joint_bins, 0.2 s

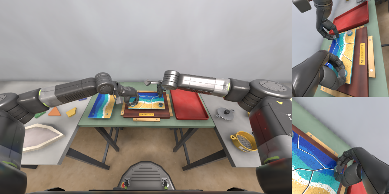R joints 86 33 -92 103 48 -74 75, 529 -92 64, -1 0 -100, 100 2 -1, 17, tips 17 31 124, 23 65 124, 6 62 126, -10 40 61, -21 40 55. L joints 79 45 -85 111 73 -53 12, 448 79 67, 0 0 -100, -56 83 0, 17, tips 13 -30 124, 24 -61 126, 6 -62 125, -10 -40 61, -21 -40 55. Torso joints 299. Base. Head 0 46. Camera 90 0 528, 67 0 -75, 0 -100 0

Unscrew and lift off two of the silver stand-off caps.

132 140 124 122 159 173 53 7 128 128 128 128 128 128 128 128 128 128 128 127 127 128 127 125 121 129 144 77 96 218 5 128 128 128 128 128 128 128 129 128 128 128 127 128 128 127 128 128 128 128 128 128
